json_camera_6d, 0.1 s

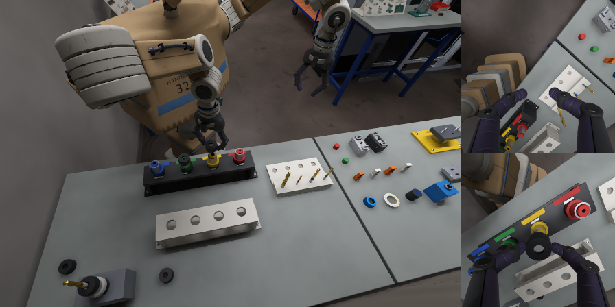R -65 -30 683, -3 58 81, 92 33 -20, 34, tips 0 -25 145, 0 26 146. L 270 -225 727, -2 59 81, 79 50 -35, 33, tips 0 25 146, 0 -25 147. Base. Camera 738, 2 -59 -81
{"right": {"position": [-0.065, -0.030, 0.683], "rotation": [0.381, -0.744, 0.549, 0.924, 0.329, -0.196], "gripper": 0.034, "thumb": [0.000, -0.025, 0.145], "index": [0.000, 0.026, 0.146]}, "left": {"position": [0.270, -0.225, 0.727], "rotation": [0.614, -0.629, 0.476, 0.789, 0.503, -0.352], "gripper": 0.033, "thumb": [0.000, 0.025, 0.146], "index": [0.000, -0.025, 0.147]}, "base": [0.000, 0.000, 0.000]}

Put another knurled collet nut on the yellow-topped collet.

{"right": {"position": [-0.065, -0.021, 0.695], "rotation": [0.359, -0.752, 0.553, 0.933, 0.312, -0.181], "gripper": 0.020, "thumb": [0.000, 0.002, 0.134], "index": [0.000, -0.014, 0.126]}, "left": {"position": [0.270, -0.225, 0.727], "rotation": [0.614, -0.630, 0.476, 0.789, 0.503, -0.352], "gripper": 0.034, "thumb": [0.000, 0.026, 0.146], "index": [0.000, -0.026, 0.147]}, "base": [0.000, 0.000, 0.000]}
